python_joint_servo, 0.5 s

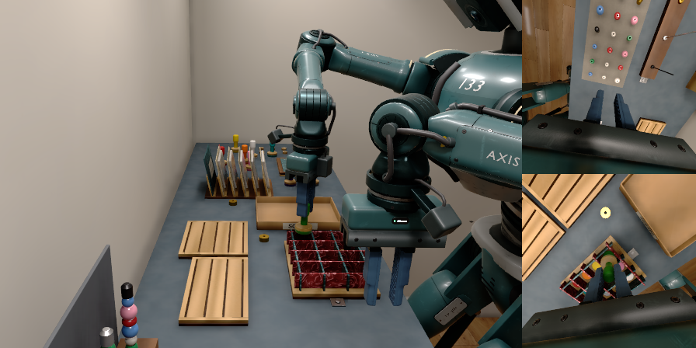R joints 105 17 -107 108 -80 74 -64, 382 -18 104, 1 -1 -100, -49 -87 0, 19. L joints 112 87 -104 126 96 -96 -50, 331 363 152, 1 0 -100, 100 1 1, 20. Torso joints 342. Base. Camera 495 853 466, -2 -95 -32, -100 2 2
right.servo_j([1.836, 0.305, -1.870, 1.877, -1.399, 1.299, -1.123])
right.gripper.move(0.019)
left.servo_j([1.954, 1.514, -1.807, 2.199, 1.671, -1.669, -0.872])
left.gripper.move(0.020)
torso.move(0.342)
base.move(0.000, 0.000, 0.000)

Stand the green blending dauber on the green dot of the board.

right.servo_j([1.783, 0.299, -1.903, 1.864, -1.452, 1.255, -1.121])
right.gripper.move(0.013)
